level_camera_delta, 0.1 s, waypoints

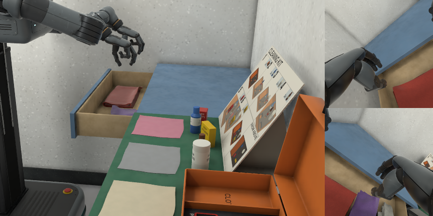R -149 436 1687, 17 98 -1, 98 -17 -8, 36, tips 17 20 123, 26 73 124, 6 73 124, -13 40 67. L -128 438 1904, 17 99 -2, -98 17 8, 37, tips 17 -20 124, 26 -73 124, 6 -73 125, -13 -40 67. Base. Camera 1336, 1 36 93, 100 -3 0

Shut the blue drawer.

R500468500500500500501t500500500i500500500m500500500r500500500 L500467499500500500501t500500500i500500501m500500500r500500500 B500500501
